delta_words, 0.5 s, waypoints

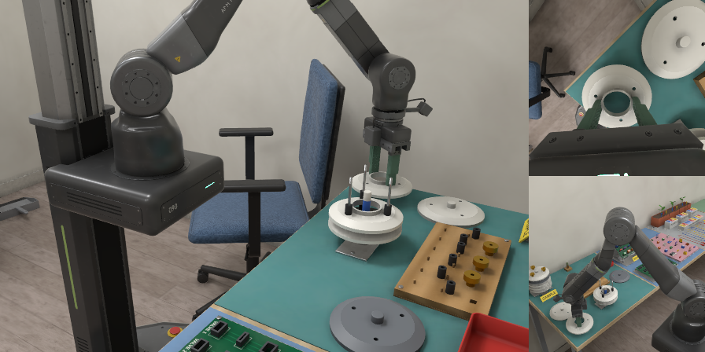R 263 426 1015, 0 100 0, 37 0 -93, 55. Base. Camera 480, 0 39 92, 100 0 0

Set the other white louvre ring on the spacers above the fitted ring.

R left 36 up 137 near 98 tipaway 0 close 6 B500500500
